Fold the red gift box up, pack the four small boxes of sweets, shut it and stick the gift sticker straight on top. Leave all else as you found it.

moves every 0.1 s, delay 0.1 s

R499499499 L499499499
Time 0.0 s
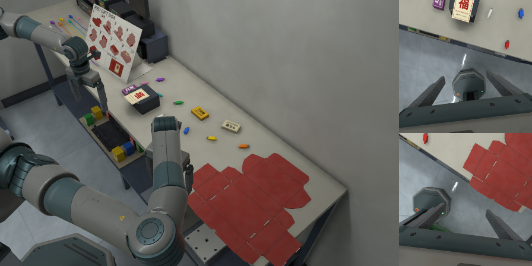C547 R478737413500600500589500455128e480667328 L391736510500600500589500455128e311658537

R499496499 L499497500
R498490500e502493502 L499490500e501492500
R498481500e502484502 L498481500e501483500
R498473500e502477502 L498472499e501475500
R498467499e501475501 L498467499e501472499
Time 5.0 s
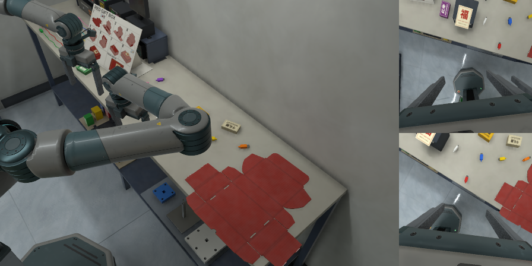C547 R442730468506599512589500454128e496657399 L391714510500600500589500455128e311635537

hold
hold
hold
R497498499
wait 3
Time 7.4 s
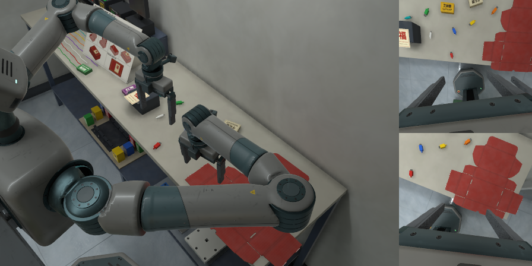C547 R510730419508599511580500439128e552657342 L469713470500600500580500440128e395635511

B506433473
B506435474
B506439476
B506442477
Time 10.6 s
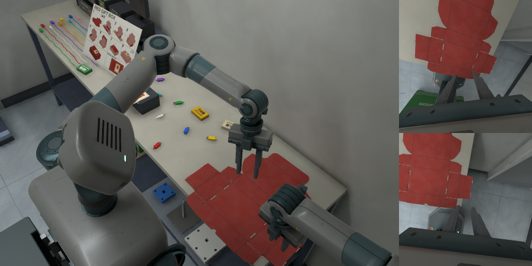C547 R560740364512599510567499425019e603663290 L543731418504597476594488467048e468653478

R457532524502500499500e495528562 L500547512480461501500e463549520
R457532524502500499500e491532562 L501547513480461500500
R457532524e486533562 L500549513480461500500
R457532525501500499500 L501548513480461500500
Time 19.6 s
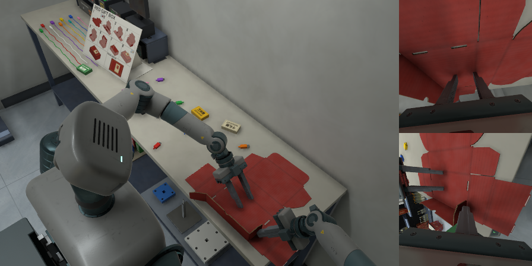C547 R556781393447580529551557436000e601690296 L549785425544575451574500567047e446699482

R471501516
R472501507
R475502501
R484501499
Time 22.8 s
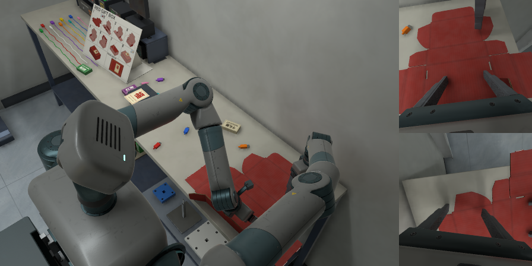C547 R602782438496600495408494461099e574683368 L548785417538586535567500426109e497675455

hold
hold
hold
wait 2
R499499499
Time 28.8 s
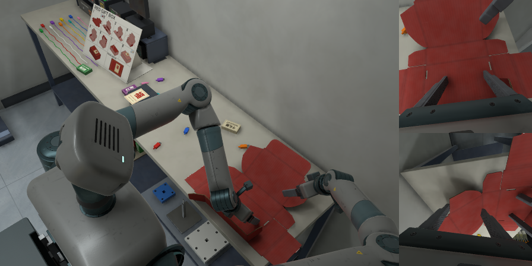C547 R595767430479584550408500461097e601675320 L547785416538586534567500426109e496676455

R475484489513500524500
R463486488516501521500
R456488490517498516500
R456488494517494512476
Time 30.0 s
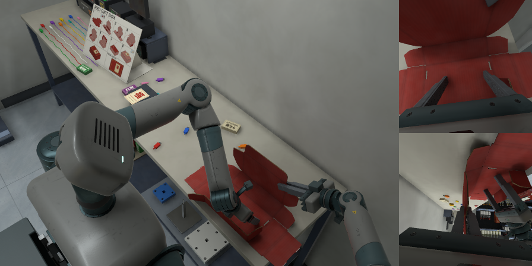C547 R576751424439550562426493433008e599698302 L547785416538586534567500426109e496676455

R486479488e505485488
R483484485498499503500e504486487
R486489488496499505500e502492493
R491494492493499509500e501496504
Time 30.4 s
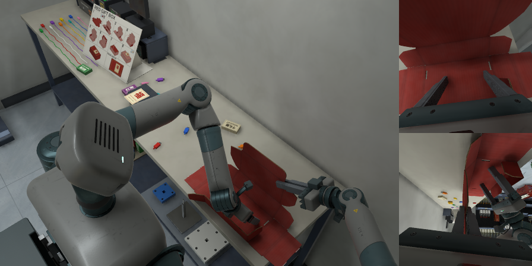C547 R572744421439550561426491434008e600693298 L547785416538586534567500426109e496676455

R495500496489499512500e499501513
R496505497488499513500e499503518
R497507498490499511500
R498508499492499508495
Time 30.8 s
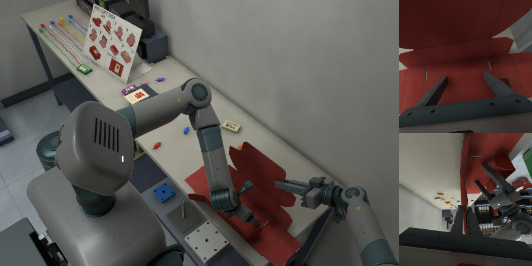C547 R571742420434548558427477435011e601692299 L547785416538586534567500426109e496676455

R508508508492498507494
R519510517491498508512
R526518524488498511500
R527524526489499512500
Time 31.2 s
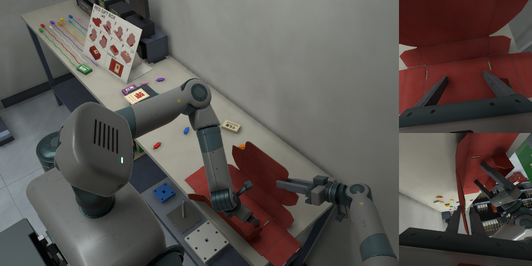C547 R575745423429547553430467437024e600693306 L547785416538586534567500426109e496676456

R513539514490500510500
R498552500493500507500
R486558488
R481557482
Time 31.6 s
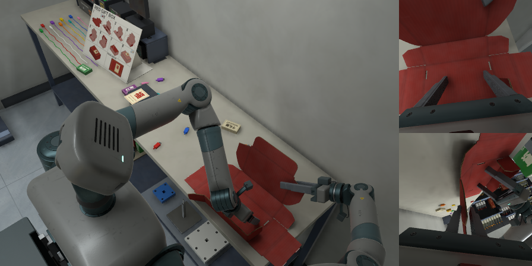C547 R579758427424543548435453440024e595701322 L547785416538586534567500426109e496676455

R479549482501501497500
R476542481504500493491e498518473
R474530480510498486490e503509462
R499499500500500500490e499501503 L499499500500500500500
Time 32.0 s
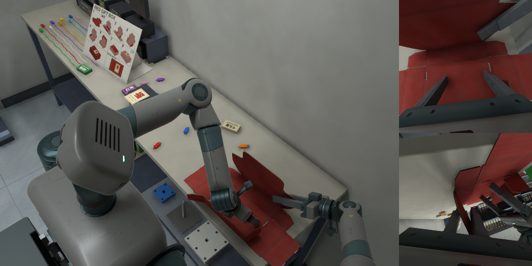C547 R574772423428544553431460439024e593709316 L547785415537586534567500426110e496676455

R506495505495500505490
R508494507493499508490
R501496503497499502492
R498497499499499500493
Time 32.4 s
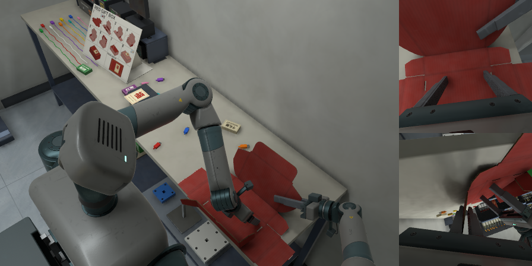C547 R576772424427543553432459440004e593710315 L547785416537587533567500425110e496676455

R498498499499500499495
hold
L499500500
R499500500500500500500
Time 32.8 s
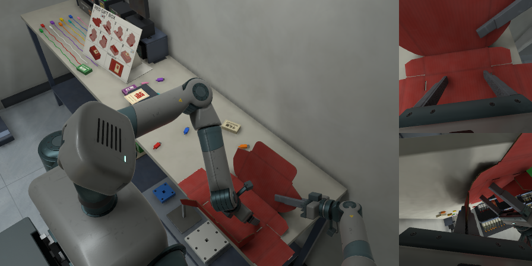C547 R576771424427544552432458440002e593709316 L547785415538586534567500426110e496676455

hold
hold
hold
R500499501499500499500 L499497500
R502499503498499498500 L499494500
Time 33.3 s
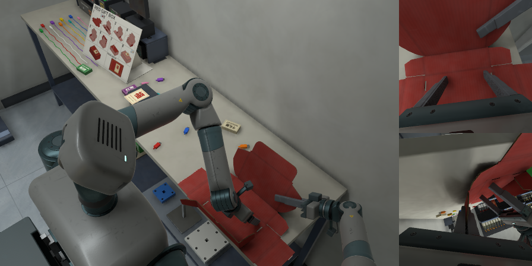C547 R576771424427544553432458440002e593709316 L547785415537586534567500426110e496676455

R506500507
R509500509
R513500512
R514499513
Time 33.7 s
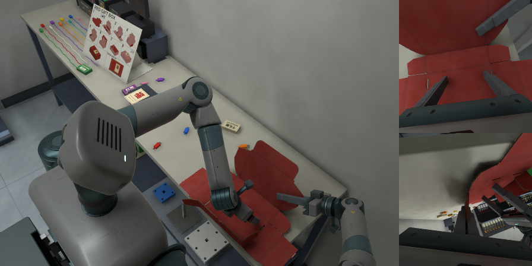C547 R578771426426545551432458440002e592709320 L547784415537586534567500426110e496675456

R512499511 L497502500500501500500
R508500508 L496506501
R503500505 L496511501
R501499502 L498514501
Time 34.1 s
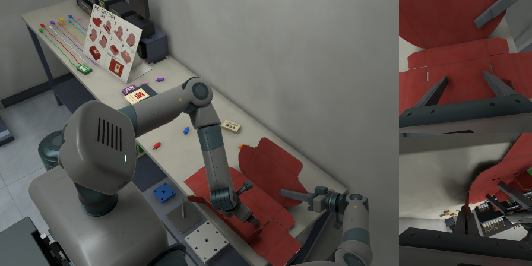C547 R582771430426545551433458439002e590709327 L547785416538586533566500425110e496675456

R500495500 L497513500
R498491498500501497500
R496486496501501496500
R492482493502501495500
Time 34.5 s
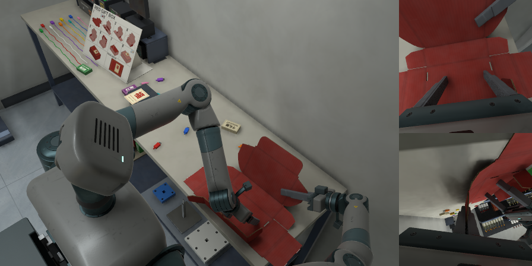C547 R582769429427544552432459439002e590709327 L547785416539585534566500425110e496677456

R489479490502501495500
R485478487502500495500
R482479485502500495500
R479481483502500495500
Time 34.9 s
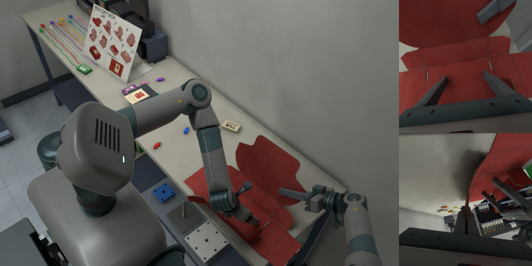C547 R578763426430546554430466438003e594705316 L547785416539585534566500425110e496677456

R477485481502500496500e509487468
R477487481
R478492482
R480495484499500500500
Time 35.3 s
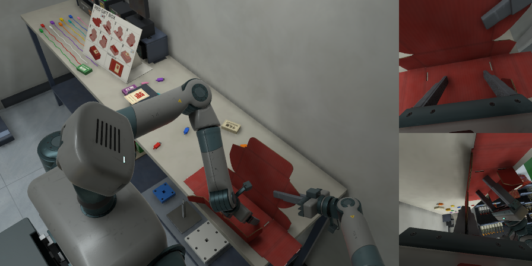C547 R570759419433548556428472437003e598701301 L547785416539586534566500425110e496677456

R483498487
R486499490499500500500
R490499493499499500500
R494498498498499501500
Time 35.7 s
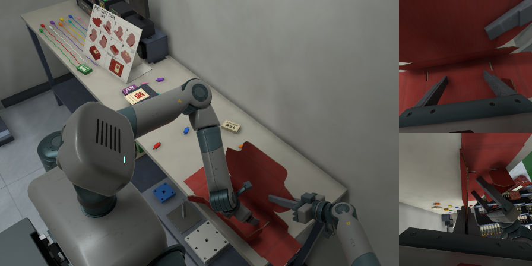C547 R567759415434548557427474437004e598701297 L547785416539586534566500425110e496677456

R505497507495499504500
R515497516492499507500
R523500523490500510500
R526505525489500511521
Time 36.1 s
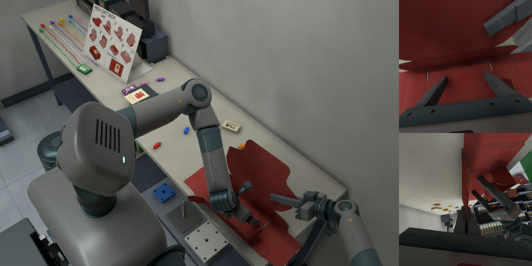C547 R571759419430547554430466437002e597702304 L547785416539586534566500425110e496677456

R522509522489501511500
R516511516491501508500
R508510509494501505500
hold
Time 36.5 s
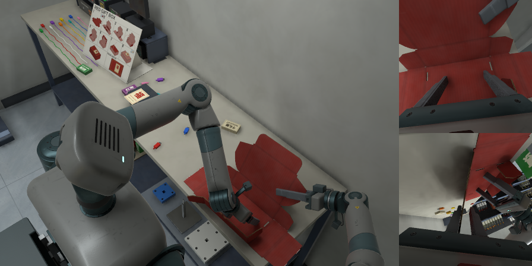C547 R577762425425544549434452442024e594704319 L547785416539585534566500425110e496677455

hold
R500500500
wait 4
R500500501
R500501502
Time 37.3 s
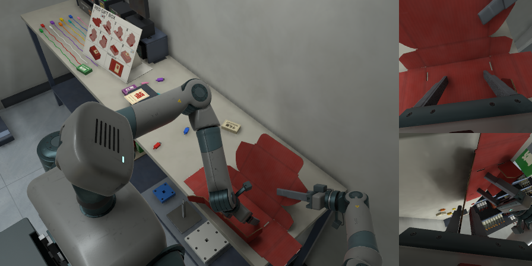C547 R577762425425544549434451442024e594704319 L547785416539585534566500425110e496677456

hold
R499500502
hold
hold
hold
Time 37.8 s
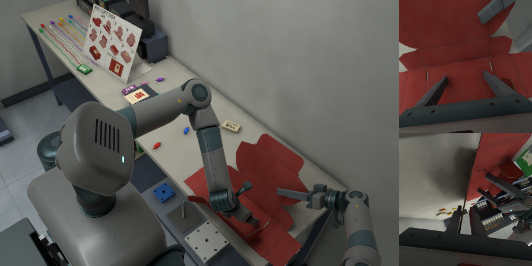C547 R577763426425544549434451443024e594705320 L547785416539585534566500425110e496677456

R496508496500499501500
R493516492499498501500
R490524489499498501500
R488526490500499500500
R484527489503500498500
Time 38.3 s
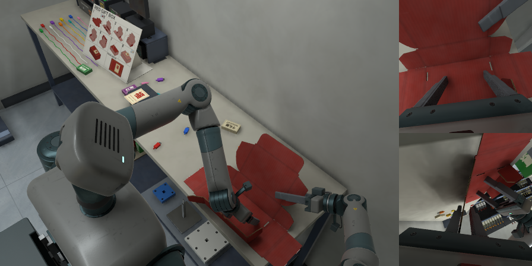C547 R576767423424544547436451442024e593707320 L547785416539585534566500425110e496677456

R482524488506500493496e500510478
R482515487513500485500e505503462
R484505488520500478480e508497451
R486499488524500474500e506499446
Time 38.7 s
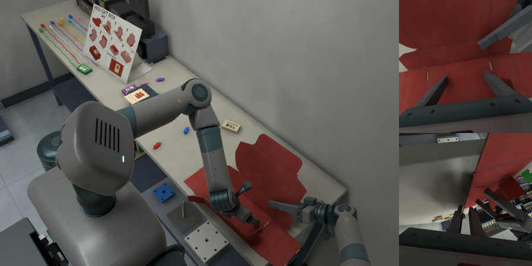C547 R570775419427546550432460438020e593711312 L547785416539586534566500425110e496677456

R487498489523500475500
R490499492516500483500
hold
R497500498502500498500
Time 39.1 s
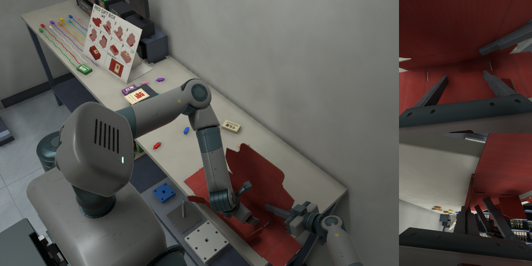C547 R566775416442550564426500433003e594710294 L547785416539585534566500425110e496677456

hold
hold
hold
R499501500 L497501500
R500502501 L496488500498500502500
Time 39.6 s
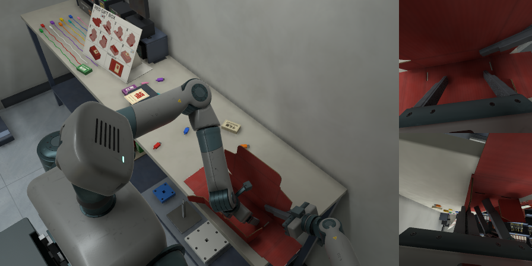C547 R566775416442550564426501432003e594710294 L547785416539586534566500425110e496677456

L489470501495501502500
L480453502490501502500
L467447500484501503500
L457450497480502505460e448454543
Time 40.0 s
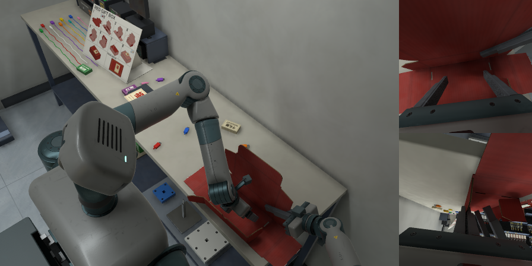C547 R567775416441550564426500432003e594710294 L544777416537588529566497425110e492669460

L446465490478502506460e444469541
L437481483478503507460e445485536
L430495479479503508460e445500534
L430503481479503508460e443509531
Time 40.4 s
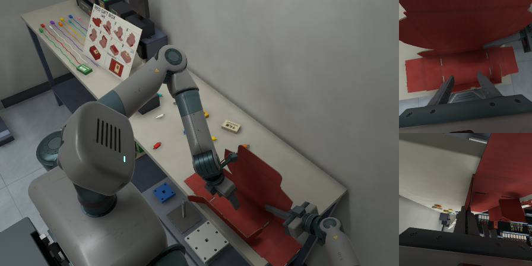C547 R567775416442550564426500432003e594710294 L528764413532594506565483426068e474657475

L439522493479503507462e430530535
L451538509479503504500e415550533
L460541526481502499500e401551529
L465532535484502494500e396539521
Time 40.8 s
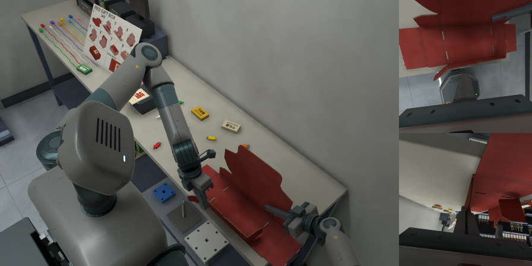C547 R567775416442550564426500432003e594710294 L505772411524595479563468430000e442671489

L474519536485502494500e419516511
R499502500 L485510532486502497500e447502505
L497505529486502499500e469498502
L506504529486502501500e481507500
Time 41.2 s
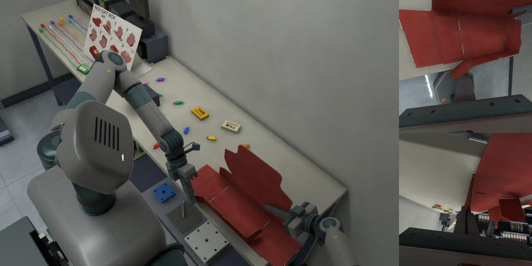C547 R566775416442550564426500433003e594710294 L497778422529588463560453435000e421675492

L512504529486502502500e488520498
L519502526487503502500
L527501521
L535500514496501500500
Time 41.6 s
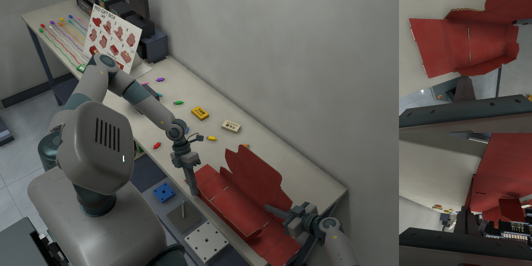C547 R567775416442550564426500433003e594710294 L500780432526582449560445442000e415679491

L540501503
L540501492500500500500
L535501481e541504495
L527501474e536501495
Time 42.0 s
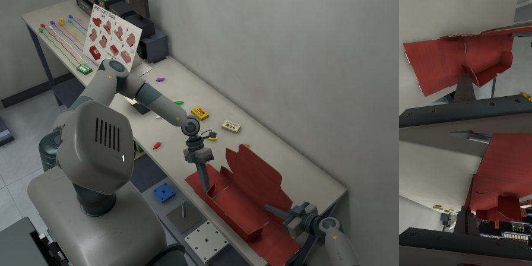C547 R567775416442550565425500433003e594710294 L513781435525580445559443444000e425684490

L517501469
L508501469
L500501472
L497501479
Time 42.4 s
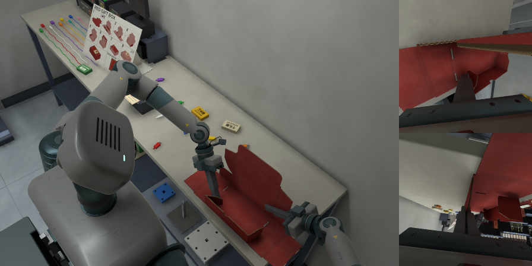C547 R566775416442550564426500432003e594710294 L520781426525580445559443443000e435683489

L496500487
L498498499
L500495515
L498493531501499498500
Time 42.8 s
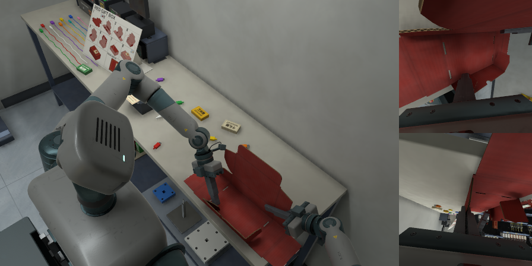C547 R566775416442550564426500432003e594710294 L520781421525580445559443443000e437683489

L488492542504497492500e461493507
L481494551508495487500
L482496560511493484500
L490498566513493485500
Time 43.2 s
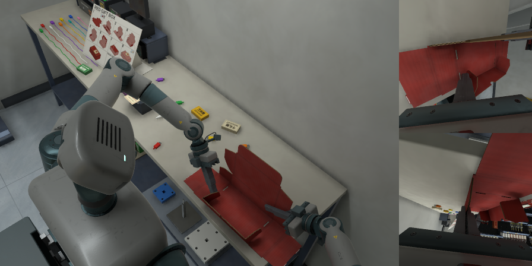C547 R566775416442550564426500432003e594710294 L517779434532580449557441443000e426681491

L501500570515493486500
L512501567516494488500e484497500
L523502558516494490500e504494501
L530501543514495493500
